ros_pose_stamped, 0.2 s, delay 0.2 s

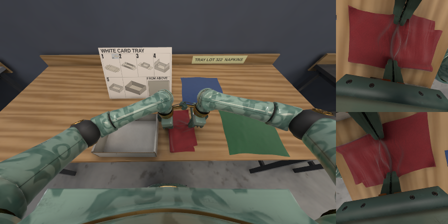R 434 -121 37, 0 18 -98, 100 -1 0, 2. L 427 -14 37, 0 -17 -99, -100 -1 1, 2. Base. Head 0 54. Camera 137 0 570, 58 0 -81, 0 -100 0
right_pose: {position: {x: 0.4341, y: -0.1211, z: 0.0373}, orientation: {x: -0.708, y: -0.700, z: -0.065, w: 0.066}}
right_gripper: {position: 0.0021}
left_pose: {position: {x: 0.4268, y: -0.0137, z: 0.0367}, orientation: {x: 0.707, y: -0.702, z: 0.059, w: 0.062}}
left_gripper: {position: 0.0018}
base: {forward: 0.0000, left: 0.0000, turn_left: 0.000}
head: {pan: 0.001, tilt: 0.948}

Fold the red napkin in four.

right_pose: {position: {x: 0.4338, y: -0.1215, z: 0.0736}, orientation: {x: -0.708, y: -0.700, z: -0.063, w: 0.067}}
right_gripper: {position: 0.0029}
left_pose: {position: {x: 0.4275, y: -0.0138, z: 0.0733}, orientation: {x: 0.706, y: -0.702, z: 0.058, w: 0.063}}
left_gripper: {position: 0.0026}
base: {forward: -0.0001, left: -0.0002, turn_left: 0.000}
